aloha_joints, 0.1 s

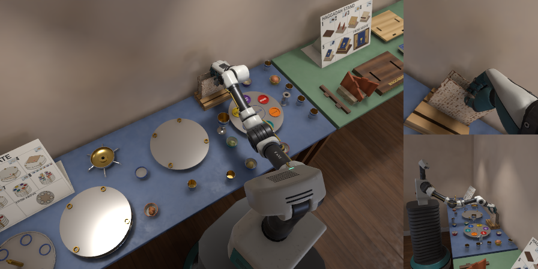R joints 53 25 52 23 -50 -8, 704 -488 170, 31 -6 -95, 94 -15 31, 6, tips 15 36 124, 21 57 126, 4 57 126, -12 59 122, -27 60 109. Torso joints 342. Base. Camera 4 265 1268, 38 -37 -85, -67 -74 2
[0.919, 0.443, 0.907, 0.402, -0.866, -0.147, 0.06, 0.015, 0.036, 0.124, 0.021, 0.057, 0.126, 0.004, 0.057, 0.126, -0.012, 0.059, 0.122, -0.027, 0.060, 0.109, 0.342, 0.000, 0.000, 0.000]

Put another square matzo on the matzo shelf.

[0.918, 0.444, 0.908, 0.404, -0.866, -0.147, 0.00, 0.015, 0.041, 0.124, 0.021, 0.051, 0.125, 0.004, 0.051, 0.125, -0.012, 0.054, 0.122, -0.027, 0.054, 0.109, 0.342, 0.000, 0.000, 0.000]
